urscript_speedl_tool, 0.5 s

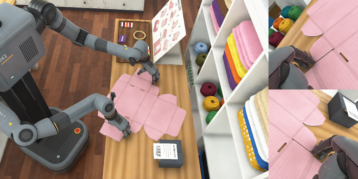R -25 1145 515, -18 98 9, 88 20 -42, 87, tips 17 -5 124, 28 98 125, 6 98 125, -17 100 121. L 133 1145 847, -17 98 9, -89 -19 42, 89, tips 17 6 124, 28 -99 125, 6 -102 124, -17 -99 121. Base. Camera 1991, 4 83 55, 100 -5 0

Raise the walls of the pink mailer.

speedl(in_tool([-0.026, 0.014, -0.001, 0.01, -0.08, -0.42]), a=5) # right
rq_move(20) # right
set_thumb([0.000, 0.000, 0.000]) # right
set_index([0.000, 0.002, 0.000]) # right
set_middle([0.000, 0.000, 0.000]) # right
set_ring([0.000, 0.000, 0.000]) # right
speedl(in_tool([0.045, 0.138, 0.030, 0.00, 0.08, -0.43]), a=5) # left
rq_move(23) # left
set_thumb([0.000, 0.000, 0.000]) # left
set_index([0.000, 0.000, 0.000]) # left
set_middle([0.000, 0.002, 0.000]) # left
set_ring([0.000, 0.000, 0.000]) # left
set_base([0.000, 0.000, 0.000])
